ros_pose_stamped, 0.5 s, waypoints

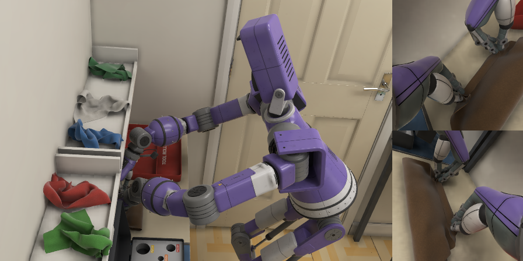R 620 -55 21, 0 0 -100, 66 75 0, 0, tips 17 41 125, 21 53 126, 4 50 126, -13 47 122. L 618 82 20, 0 0 -100, -93 36 0, 0, tips 12 -41 125, 22 -51 126, 3 -52 126, -13 -47 122. Base. Camera 472 1266 1305, -7 -80 -59, -100 1 9
right_pose: {position: {x: 0.6201, y: -0.0547, z: 0.0209}, orientation: {x: -0.355, y: -0.935, z: 0.000, w: 0.001}}
right_gripper: {position: 0.0000}
right_thumb: {thumb_x: 0.0166, thumb_y: 0.0407, thumb_z: 0.1251}
right_index: {index_x: 0.0206, index_y: 0.0529, index_z: 0.1263}
right_middle: {middle_x: 0.0042, middle_y: 0.0503, middle_z: 0.1259}
right_ring: {ring_x: -0.0129, ring_y: 0.0465, ring_z: 0.1217}
left_pose: {position: {x: 0.6185, y: 0.0822, z: 0.0205}, orientation: {x: 0.564, y: -0.826, z: 0.000, w: 0.001}}
left_gripper: {position: 0.0000}
left_thumb: {thumb_x: 0.0123, thumb_y: -0.0408, thumb_z: 0.1248}
left_index: {index_x: 0.0216, index_y: -0.0510, index_z: 0.1257}
left_middle: {middle_x: 0.0031, middle_y: -0.0521, middle_z: 0.1264}
left_ring: {ring_x: -0.0127, ring_y: -0.0470, ring_z: 0.1220}
base: {forward: 0.0000, left: 0.0000, turn_left: 0.000}

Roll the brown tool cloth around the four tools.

right_pose: {position: {x: 0.6273, y: -0.0571, z: 0.0187}, orientation: {x: -0.355, y: -0.935, z: 0.000, w: -0.001}}
right_gripper: {position: 0.0244}
right_thumb: {thumb_x: 0.0145, thumb_y: 0.0253, thumb_z: 0.1244}
right_index: {index_x: 0.0208, index_y: 0.0685, index_z: 0.1255}
right_middle: {middle_x: 0.0038, middle_y: 0.0681, middle_z: 0.1255}
right_ring: {ring_x: -0.0124, ring_y: 0.0639, ring_z: 0.1217}
left_pose: {position: {x: 0.6264, y: 0.0877, z: 0.0201}, orientation: {x: 0.564, y: -0.826, z: 0.000, w: 0.001}}
left_gripper: {position: 0.0214}
left_thumb: {thumb_x: 0.0155, thumb_y: -0.0254, thumb_z: 0.1239}
left_index: {index_x: 0.0205, index_y: -0.0653, index_z: 0.1246}
left_middle: {middle_x: 0.0039, middle_y: -0.0662, middle_z: 0.1251}
left_ring: {ring_x: -0.0127, ring_y: -0.0661, ring_z: 0.1219}
base: {forward: 0.0000, left: 0.0001, turn_left: 0.000}
